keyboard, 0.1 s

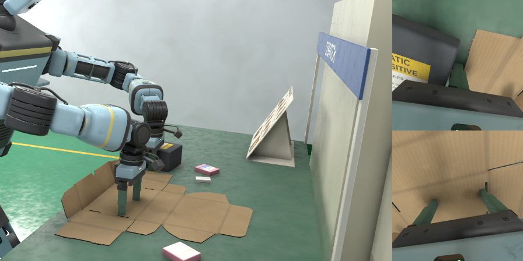R -140 537 1253, 0 100 0, -23 0 -97, 100. L -107 539 1588, 1 100 7, -23 7 -97, 0. Base. Camera 552, 2 24 97, 100 -9 0

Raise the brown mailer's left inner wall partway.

L> d5 r1 s6 k2
